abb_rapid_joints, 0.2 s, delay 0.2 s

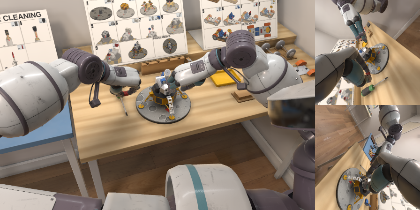R joints 92 18 -46 120 64 -81 -32, 635 150 941, 46 20 -86, -22 97 10, 9, tips 21 37 153, 23 78 155, 9 54 93. L joints -6 96 43 125 99 -40 -41, 651 334 912, 43 7 -90, -33 94 -9, 0, tips 21 -44 153, 24 -74 154, 8 -55 79. Torso joints 280. Camera -41 280 1523, 71 -6 -70, -6 -100 3
T_ROB_R: MoveAbsJ [92.4,18.1,-46.0,119.9,64.4,-80.6,-31.8], vmax, fine, tool0;
T_ROB_R: g_MoveTo 8.8;
T_ROB_R: Set_thumb [21.0,37.2,153.4];
T_ROB_R: Set_index [23.3,78.4,154.6];
T_ROB_R: Set_middle [8.5,54.4,92.5];
T_ROB_L: MoveAbsJ [-5.8,96.3,42.6,124.9,98.8,-39.6,-41.3], vmax, fine, tool0;
T_ROB_L: g_MoveTo 0.3;
T_ROB_L: Set_thumb [21.0,-44.1,152.6];
T_ROB_L: Set_index [23.9,-74.2,154.1];
T_ROB_L: Set_middle [8.5,-55.4,79.4];
Set_torso [279.6];

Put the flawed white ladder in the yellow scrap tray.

T_ROB_R: MoveAbsJ [92.5,16.2,-47.5,119.7,62.4,-80.4,-30.5], vmax, fine, tool0;
T_ROB_R: g_MoveTo 9.0;
T_ROB_R: Set_thumb [20.9,37.6,153.5];
T_ROB_R: Set_index [23.2,78.8,154.6];
T_ROB_R: Set_middle [8.5,54.3,92.6];
T_ROB_L: MoveAbsJ [-5.7,96.1,42.6,124.7,99.2,-39.7,-42.0], vmax, fine, tool0;
T_ROB_L: g_MoveTo 0.0;
T_ROB_L: Set_thumb [23.1,-63.6,145.6];
T_ROB_L: Set_index [26.9,-55.3,146.9];
T_ROB_L: Set_middle [8.5,-55.4,79.3];
